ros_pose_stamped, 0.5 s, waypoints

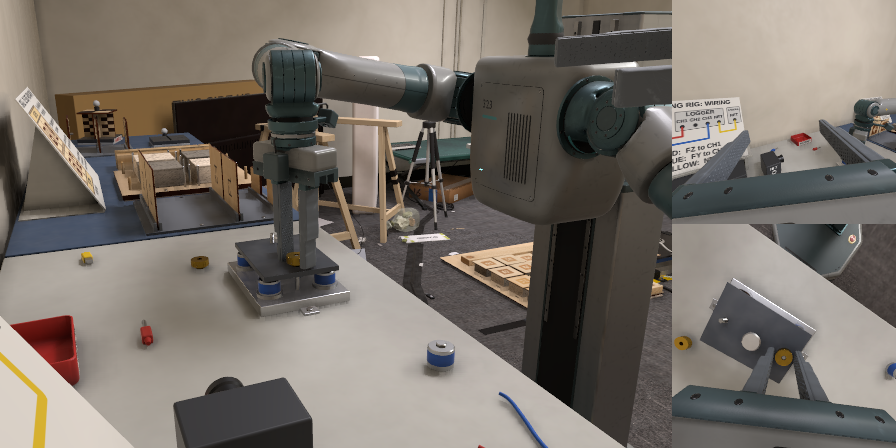R 591 136 70, 0 0 -100, -42 91 0, 37. L 482 569 353, 90 -42 -7, -41 -90 15, 128. Base. Camera 842 933 371, -35 -89 -29, -93 37 -1
right_pose: {position: {x: 0.5906, y: 0.1359, z: 0.0701}, orientation: {x: 0.218, y: -0.976, z: -0.001, w: 0.000}}
right_gripper: {position: 0.0367}
left_pose: {position: {x: 0.4822, y: 0.5692, z: 0.3528}, orientation: {x: 0.724, y: -0.105, z: 0.652, w: 0.198}}
left_gripper: {position: 0.1280}
base: {forward: 0.0000, left: 0.0000, turn_left: 0.000}

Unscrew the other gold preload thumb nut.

right_pose: {position: {x: 0.5910, y: 0.1357, z: 0.0699}, orientation: {x: -0.357, y: -0.934, z: 0.001, w: 0.000}}
left_pose: {position: {x: 0.4829, y: 0.5691, z: 0.3520}, orientation: {x: 0.724, y: -0.105, z: 0.652, w: 0.198}}
base: {forward: 0.0003, left: -0.0003, turn_left: 0.000}
